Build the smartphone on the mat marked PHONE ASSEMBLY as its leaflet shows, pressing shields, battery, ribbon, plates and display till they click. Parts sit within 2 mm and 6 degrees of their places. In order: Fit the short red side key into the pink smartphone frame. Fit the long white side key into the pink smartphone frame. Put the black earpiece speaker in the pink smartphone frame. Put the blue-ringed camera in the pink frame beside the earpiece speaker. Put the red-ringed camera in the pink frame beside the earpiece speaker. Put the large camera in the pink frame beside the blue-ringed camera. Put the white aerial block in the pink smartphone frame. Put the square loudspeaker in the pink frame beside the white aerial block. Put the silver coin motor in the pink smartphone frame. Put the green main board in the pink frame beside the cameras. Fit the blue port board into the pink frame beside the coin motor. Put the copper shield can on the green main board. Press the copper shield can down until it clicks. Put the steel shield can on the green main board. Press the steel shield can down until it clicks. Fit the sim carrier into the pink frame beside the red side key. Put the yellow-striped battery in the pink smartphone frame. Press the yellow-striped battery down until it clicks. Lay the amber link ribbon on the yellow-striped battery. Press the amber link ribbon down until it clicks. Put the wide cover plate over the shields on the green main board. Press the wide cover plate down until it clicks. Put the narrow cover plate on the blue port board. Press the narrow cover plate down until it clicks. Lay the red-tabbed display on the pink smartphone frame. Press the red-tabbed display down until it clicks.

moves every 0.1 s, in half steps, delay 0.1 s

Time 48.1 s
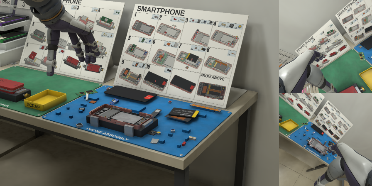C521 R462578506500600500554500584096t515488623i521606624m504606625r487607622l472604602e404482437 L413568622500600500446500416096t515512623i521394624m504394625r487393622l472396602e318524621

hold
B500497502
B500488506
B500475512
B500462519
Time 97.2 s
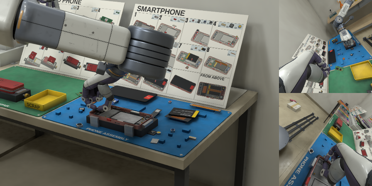C521 R473630557500600500416500554002t517533606i519557607m507545565r490543557l478541552e507562469 L430581622517598489407520530000t514461623i521452625m504451624r488449622l472447610e344556583

R500484500t500499500i499504500m500500502r500499502l500499501
R500484500m500499505l500498503
R500490500i500502500m500500506r500497504l500499503
Rm500500502r500497504
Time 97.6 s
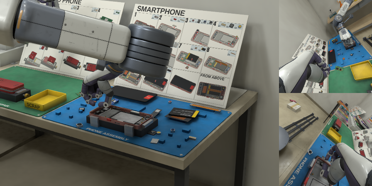C521 R473627557500600500416500554004t517533606i518560607m507544569r490541560l478540555e507561469 L430581622517598489407520530000t514461623i521452625m504451624r488449622l472447610e344556583

Rm500500502l500500502
Rm500499504r500500502
R500496500t500498500i499503500r500500502l500500502
R500476500
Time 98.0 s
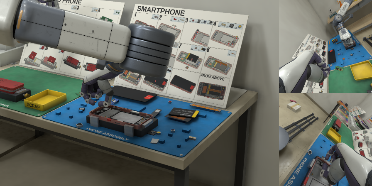C521 R473627557500600500416500554005t517533606i518561607m507543573r490539564l478540557e507561469 L430581622517598489407520530000t514461623i521452625m504451624r488449622l472447610e344556583

R503458499500502500500r500501502l501500502
R519466494498512499500
R537486486496522500500
R556498480496532500500l500499501
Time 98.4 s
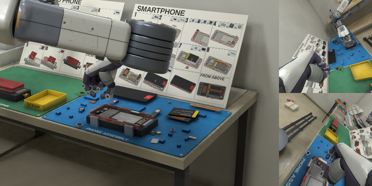C521 R477621556500600499420501560007t517531606i518563607m507543574r490540566l479540559e508557465 L430581622517598489407520530000t514461623i521452625m504451624r488449622l472447610e344556583

R570504476496540500500
R573504474494542499500
R573504474492544498500
R573506474492544498500
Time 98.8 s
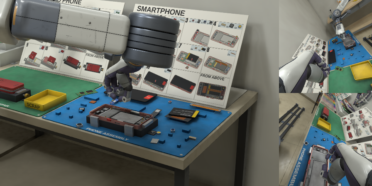C521 R492621550500600494443505582007t517531606i518563607m507543574r490540566l478539560e509551456 L430581622517598489407520530000t514461623i521452625m504451624r488449622l472447610e344556583

R576508473492544498500
R578510474493542496500
R575512475493542496500
R573516474493544496500
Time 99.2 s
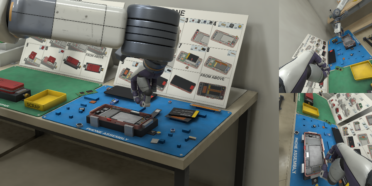C521 R511624543498599488476511596007t517531606i518563607m507543574r490540566l478539560e509547451 L430581622517598489407520530000t514461623i521452625m504451624r488449622l472447610e344556583

R572520475492542494500
R571530474492540494500
R567538477494538494500
R545544483496526495500
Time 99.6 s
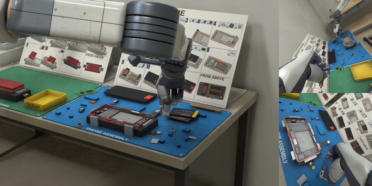C521 R524629539498599484502516599007t517531606i518563607m507543574r490540566l478539560e508547449 L430581622517598489407520530000t514461623i521452625m504451624r488449622l472447610e344556583

R523544492497514496500
R508530498 Li500498500
hold
hold
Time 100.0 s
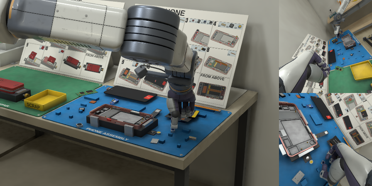C521 R527636537498598483509517598007t517531606i518563607m507543574r490540566l478539560e508549451 L430581622517598489407520530000t514461623i521452625m504451624r488449622l472447610e344556583

hold
hold
R500504500
R498510499500498500500
R498512499
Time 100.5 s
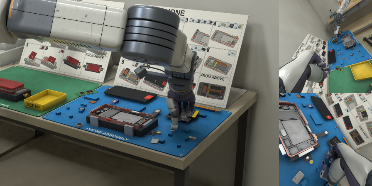C521 R527637537499598483508517598007t517531606i518563607m507543574r490540566l478539560e508549451 L430581622517598489407520530000t514461623i521452625m504451624r488449622l472447610e344556583

R498510499
R499508497
R501506498e501496503
Re501496503
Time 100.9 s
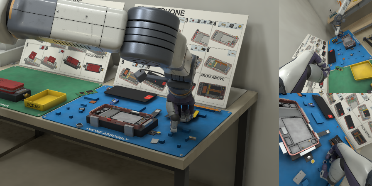C521 R527638537498598483508517598007t517531606i518563607m507543574r490540566l478539560e508549451 L430581622517598489407520530000t514461623i521452625m504451624r488449622l472447610e344556583

hold
hold
Rt500505500i500496500
hold
Ri500496500
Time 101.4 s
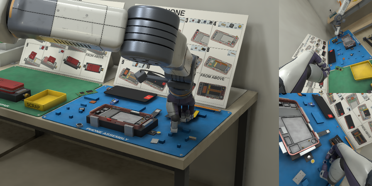C521 R527638537499598483508517598004t517533606i518561607m507543574r490540566l478539560e508549451 L430581622517598489407520530000t514461623i521452625m504451624r488449622l472447610e344556583

Ri500495500
hold
Rt500498499i500499499
Rt501501498i501498498m500500498r500501498l501501498
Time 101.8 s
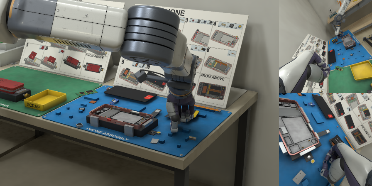C521 R527638537499598483508517598001t517535607i518558608m507543574r490540566l478539560e508549451 L430581622517598489407520530000t514461623i521452625m504451624r488449622l472447610e344556583

Rt501502498m500500497r500500497
Rt500503499i500497499m500500497r500500497l501500497
Rm500500497r500500497l500500498
Rt500503499i500496499m500500497r500500497l500500498
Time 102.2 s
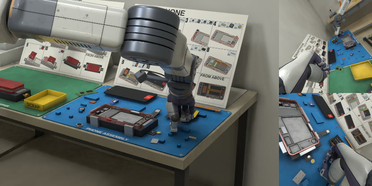C521 R527638537499598483508517598001t518534606i518558607m507543571r490540563l479539557e508549451 L430581622517598489407520530000t514461623i521452625m504451624r488449622l472447610e344556583

Rm500500497r500500497l500500498
Rt501504498m500500497l500501498
Rm500500497r500501498l500501498
R500492500
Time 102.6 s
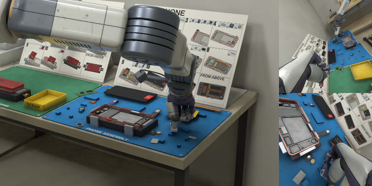C521 R527638537499598483508517598001t518534606i518557608m507543567r490540560l479540554e508549451 L430581622517598489407520530000t514461623i521452625m504451624r488449622l472447610e344556583

R497482501i501496498m500501498l500501498
R494466503501502498500t500504499r499501499
R483452507501504498500
R459446517504512497500
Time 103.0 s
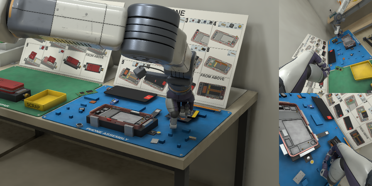C521 R526633538499599483509517598001t518534606i519557608m507544565r490541558l478541552e508546449 L430581622517598489407520530000t514461623i521452625m504451624r488449622l472447610e344556583

R437452528506518497500
R424462536508520498500
R418474538508522498500
R417484537508524498500
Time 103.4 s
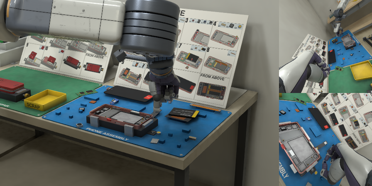C521 R510623545500599489524511596001t518534607i519557608m507544565r490542558l478541552e508545449 L430581622517598489407520530000t514461623i521452625m504451624r488449622l472447610e344556583

R416488539508524498500
R416492539508524498500
R416496539507524499500e501538548
R416502539507524499500e498544558
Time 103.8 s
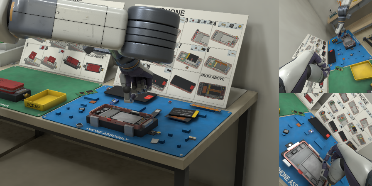C521 R494621552500600494539505592001t518534607i519557608m507544565r490542558l478541552e509552457 L430581622517598489407520530000t514461623i521452625m504451624r488449622l472447610e344556583

R418506538508524498500
R435512528507520499500
R458516518504512500500
R479528509
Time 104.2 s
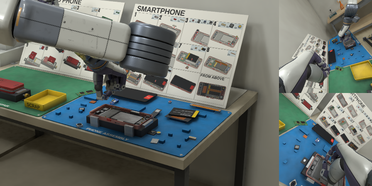C521 R478623560500600500553500585001t518534607i519557608m507544565r490542558l478541552e507562468 L430581622517598489407520530000t514461623i521452625m504451624r488449622l472447610e344556583

R492538502500502500500
R500536500
R503526499
R501514498
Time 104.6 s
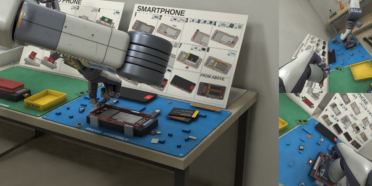C521 R477630560500600500554500584001t518534607i519557608m507544565r490542558l478541552e506566469 L430581622517598489407520530000t514461623i521452625m504451624r488449622l472447610e344556583

hold
hold
R499500502495506504500
R499500502489512508500
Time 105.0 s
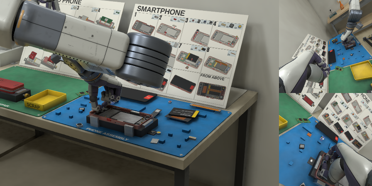C521 R477631560500600500555500584001t518534607i519557608m507544565r490542558l478541552e506566469 L430581622517598489407520530000t514461623i521452625m504451624r488449622l472447610e344556583

R499500502492510507500
R500502500496504503500
R501504498
hold
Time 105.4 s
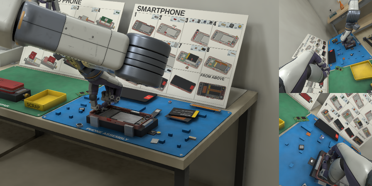C521 R476631560496600495559507580001t518534607i519557608m507544565r490542558l478541552e505567471 L430581622517598489407520530000t514461623i521452625m504451624r488449622l472447610e344556583

R500502500
hold
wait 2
Rt500502499i500498499
R500498500t500501500i500499500
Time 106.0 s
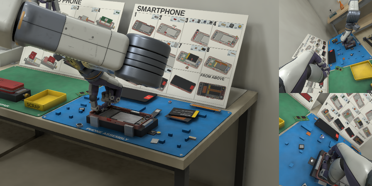C521 R477631560496600495559507580001t518534607i519557608m507544565r490542558l478541552e505567471 L430581622517598489407520530000t514461623i521452625m504451624r488449622l472447610e344556583

R500494500t500498500i500502500
R500488500
R501484503i500503500m500500501r500500501l500500501
R501484503t500500499m500499505r500500502
